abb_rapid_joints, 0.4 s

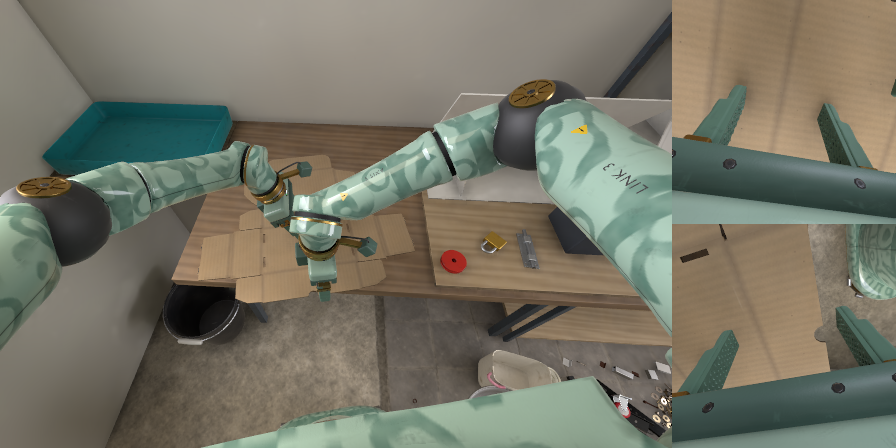R joints 92 9 -121 94 -122 69 -16, 416 -23 29, 5 0 -100, -100 3 -5, 95. L joints 81 7 -108 50 -87 59 -73, 566 16 17, -1 -37 -93, -100 2 0, 71. Torso joints 319. Base. Head -9 54. Camera 144 -10 585, 58 -9 -81, -15 -99 0
T_ROB_R: MoveAbsJ [91.8,9.1,-121.2,94.5,-121.8,69.3,-15.8], vmax, fine, tool0;
T_ROB_R: g_MoveTo 95.4;
T_ROB_L: MoveAbsJ [80.6,7.4,-107.7,49.8,-86.6,59.0,-72.8], vmax, fine, tool0;
T_ROB_L: g_MoveTo 70.7;
Set_torso [318.8];
Set_base [0.0,0.0,0.0];
Set_head [-8.7,54.4];

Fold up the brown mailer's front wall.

T_ROB_R: MoveAbsJ [90.6,10.6,-124.1,98.1,-133.8,65.3,-7.7], vmax, fine, tool0;
T_ROB_L: MoveAbsJ [79.3,6.3,-107.4,46.9,-86.1,59.0,-74.9], vmax, fine, tool0;
Set_base [-0.1,0.0,0.0];
